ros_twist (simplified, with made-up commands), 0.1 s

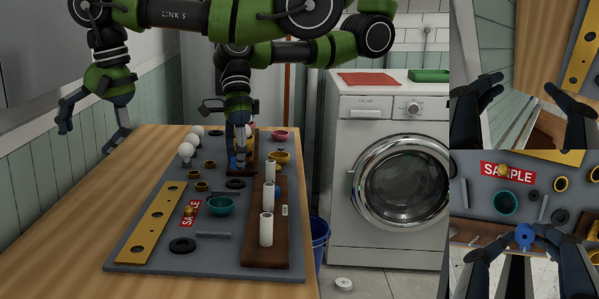R 466 41 122, 0 -1 -100, 27 -96 1, 24, tips 0 -21 145, 12 19 146, -12 19 146. L 726 222 225, 48 0 -88, -88 0 -48, 66, tips 0 42 146, 12 -41 147, -12 -41 147. Base. Camera 373 971 470, 12 -94 -33, -99 -13 -1

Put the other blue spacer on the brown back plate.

right_twist: {linear: {x: -0.109, y: 0.164, z: 0.000}, angular: {x: 0.02, y: 0.01, z: 0.69}}
right_gripper: {position: 0.009}
right_thumb: {thumb_x: 0.000, thumb_y: 0.000, thumb_z: 0.000}
right_index: {index_x: 0.000, index_y: 0.000, index_z: 0.000}
right_middle: {middle_x: 0.000, middle_y: 0.000, middle_z: 0.000}
left_twist: {linear: {x: 0.000, y: 0.000, z: 0.000}, angular: {x: 0.00, y: 0.00, z: 0.00}}
left_gripper: {position: 0.067}
left_thumb: {thumb_x: 0.000, thumb_y: 0.000, thumb_z: 0.000}
left_index: {index_x: 0.000, index_y: 0.000, index_z: 0.000}
left_middle: {middle_x: 0.000, middle_y: 0.000, middle_z: 0.000}
cmd_vel: {linear: {x: 0.000, y: 0.000}, angular: {z: 0.00}}
